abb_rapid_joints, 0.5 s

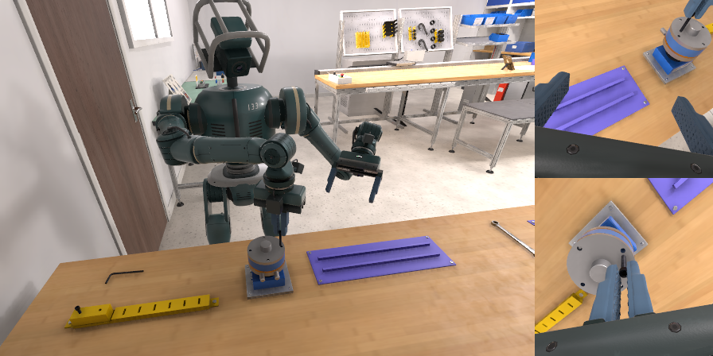R joints 92 -9 -82 49 -93 97 -94, 529 80 175, 0 0 -100, 48 88 0, 9. L joints 7 38 24 129 -107 88 -17, 431 294 193, 64 -50 -58, -62 -79 -1, 110. Torso joints 403. Base. Camera 1036 -2 604, -87 10 -48, 13 99 -4
T_ROB_R: MoveAbsJ [92.5,-9.0,-81.5,48.6,-93.5,97.5,-94.0], vmax, fine, tool0;
T_ROB_R: g_MoveTo 8.9;
T_ROB_L: MoveAbsJ [6.7,37.6,23.8,128.7,-106.8,88.3,-17.0], vmax, fine, tool0;
T_ROB_L: g_MoveTo 109.6;
Set_torso [403.2];
Set_base [0.0,0.0,0.0];

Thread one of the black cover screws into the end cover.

T_ROB_R: MoveAbsJ [91.5,-8.7,-82.0,50.3,-93.8,96.7,-92.7], vmax, fine, tool0;
T_ROB_R: g_MoveTo 0.0;
